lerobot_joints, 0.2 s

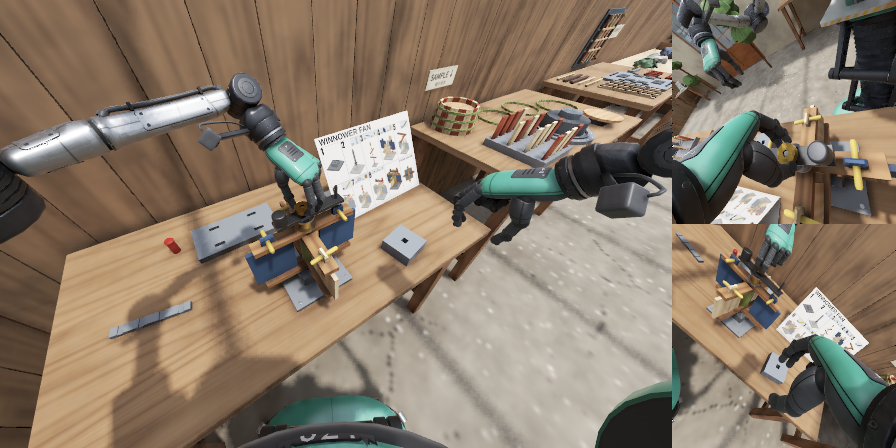R joints -1 62 23 132 84 -83 -8, 382 -281 292, 0 0 -100, 76 64 0, 50, tips 15 14 124, 24 79 125, 6 79 125, -10 40 66, -22 39 59. L joints 97 31 -92 76 128 -80 -78, 487 47 266, 0 -1 -100, 50 86 -1, 26, tips 16 -27 124, 24 -67 125, 6 -68 125, -10 -43 56, -22 -42 50. Torso joints 277. Base. Head -3 41. Camera 123 -5 592, 68 -4 -73, -6 -100 1
{"right_j1.pos": -0.9, "right_j2.pos": 61.9, "right_j3.pos": 23.4, "right_j4.pos": 131.7, "right_j5.pos": 83.5, "right_j6.pos": -83.1, "right_j7.pos": -7.8, "right_grip.pos": 52, "right_thumb_x.pos": 14.7, "right_thumb_y.pos": 14.4, "right_thumb_z.pos": 124.0, "right_index_x.pos": 23.8, "right_index_y.pos": 79.3, "right_index_z.pos": 125.2, "right_middle_x.pos": 6.1, "right_middle_y.pos": 79.3, "right_middle_z.pos": 124.9, "right_ring_x.pos": -9.7, "right_ring_y.pos": 39.8, "right_ring_z.pos": 66.0, "right_little_x.pos": -21.5, "right_little_y.pos": 39.2, "right_little_z.pos": 59.3, "left_j1.pos": 96.6, "left_j2.pos": 30.7, "left_j3.pos": -91.6, "left_j4.pos": 76.4, "left_j5.pos": 128.0, "left_j6.pos": -80.1, "left_j7.pos": -78.0, "left_grip.pos": 27, "left_thumb_x.pos": 15.7, "left_thumb_y.pos": -26.6, "left_thumb_z.pos": 124.0, "left_index_x.pos": 24.0, "left_index_y.pos": -67.0, "left_index_z.pos": 124.8, "left_middle_x.pos": 6.2, "left_middle_y.pos": -68.3, "left_middle_z.pos": 125.1, "left_ring_x.pos": -10.0, "left_ring_y.pos": -42.7, "left_ring_z.pos": 55.9, "left_little_x.pos": -22.0, "left_little_y.pos": -42.0, "left_little_z.pos": 50.5, "t1.pos": 277.2, "forward.pos": 0.0, "left.pos": 0.0, "turn_left.pos": 0.0, "pan.pos": -3.4, "tilt.pos": 41.5}

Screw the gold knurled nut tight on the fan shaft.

{"right_j1.pos": -1.0, "right_j2.pos": 61.8, "right_j3.pos": 23.5, "right_j4.pos": 131.6, "right_j5.pos": 83.5, "right_j6.pos": -83.2, "right_j7.pos": -8.0, "right_grip.pos": 52, "right_thumb_x.pos": 14.8, "right_thumb_y.pos": 14.4, "right_thumb_z.pos": 124.0, "right_index_x.pos": 23.8, "right_index_y.pos": 79.4, "right_index_z.pos": 125.2, "right_middle_x.pos": 6.1, "right_middle_y.pos": 79.4, "right_middle_z.pos": 124.8, "right_ring_x.pos": -9.8, "right_ring_y.pos": 39.8, "right_ring_z.pos": 66.0, "right_little_x.pos": -21.3, "right_little_y.pos": 39.3, "right_little_z.pos": 59.4, "left_j1.pos": 96.4, "left_j2.pos": 18.2, "left_j3.pos": -91.8, "left_j4.pos": 60.8, "left_j5.pos": 127.5, "left_j6.pos": -100.0, "left_j7.pos": -104.0, "left_grip.pos": 12, "left_thumb_x.pos": 15.8, "left_thumb_y.pos": -49.6, "left_thumb_z.pos": 116.0, "left_index_x.pos": 22.0, "left_index_y.pos": -58.0, "left_index_z.pos": 121.8, "left_middle_x.pos": 6.2, "left_middle_y.pos": -55.3, "left_middle_z.pos": 120.1, "left_ring_x.pos": -10.2, "left_ring_y.pos": -42.9, "left_ring_z.pos": 55.9, "left_little_x.pos": -21.6, "left_little_y.pos": -42.0, "left_little_z.pos": 50.3, "t1.pos": 277.3, "forward.pos": 0.0, "left.pos": -0.1, "turn_left.pos": 0.0, "pan.pos": -3.4, "tilt.pos": 41.5}
